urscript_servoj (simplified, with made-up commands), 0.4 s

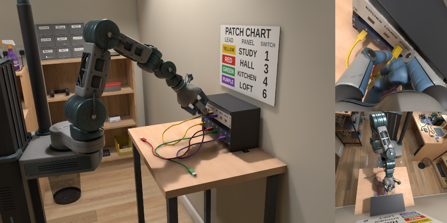R joints 60 -87 12 117 14 12 103, 613 16 976, 65 8 -76, 12 -99 0, 2, tips 0 -10 158, -15 0 129, 0 12 158, 23 0 97. Torso joints 562. Base. Camera 234 -1149 1372, 18 94 -30, 98 -20 -4
servoj([1.0402, -1.5217, 0.2105, 2.0387, 0.2381, 0.2113, 1.7953])
rq_move(252)
set_thumb([0.000, -0.010, 0.158])
set_index([-0.015, 0.000, 0.129])
set_middle([0.000, 0.012, 0.158])
set_ring([0.023, 0.000, 0.097])
set_torso([0.562])
set_base([0.000, 0.000, 0.0000])

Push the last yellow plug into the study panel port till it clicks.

servoj([1.0392, -1.5191, 0.2174, 2.0390, 0.2413, 0.1831, 1.7981])
rq_move(255)
set_thumb([0.000, 0.004, 0.150])
set_index([-0.018, 0.000, 0.127])
set_middle([0.000, -0.008, 0.147])
set_ring([0.024, 0.000, 0.098])
set_base([0.000, 0.000, 0.0004])
